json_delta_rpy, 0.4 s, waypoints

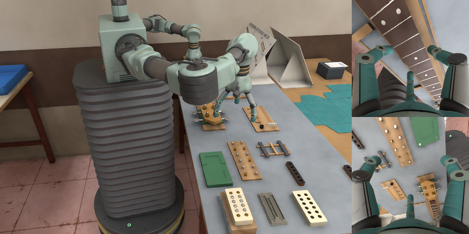R 379 -372 189, 0 -1 -100, -51 86 0, 135, tips 0 -74 147, 66 38 147, -66 38 147. L 430 308 53, 2 -1 -100, 99 -13 2, 81, tips 0 49 147, 41 -24 146, -42 -25 147. Base. Camera -21 -1134 709, 19 82 -55, 97 -24 -2

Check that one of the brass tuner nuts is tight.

{"right": {"position": {"x": -3.4, "y": 24.9, "z": -11.8}, "rotation": {"roll": 0.0, "pitch": 0.0, "yaw": 18.9}, "grip": 0.73, "thumb": {"thumb_x": 0.0, "thumb_y": 11.3, "thumb_z": -0.4}, "index": {"index_x": -16.9, "index_y": -9.4, "index_z": -0.2}, "middle": {"middle_x": 16.1, "middle_y": -9.9, "middle_z": -0.2}}, "left": {"position": {"x": -8.1, "y": 10.2, "z": 45.6}, "rotation": {"roll": 0.2, "pitch": 0.2, "yaw": 1.5}, "thumb": {"thumb_x": 0.0, "thumb_y": -0.2, "thumb_z": 0.0}, "index": {"index_x": -0.2, "index_y": -0.4, "index_z": 0.1}, "middle": {"middle_x": -0.2, "middle_y": 0.0, "middle_z": -0.1}}}
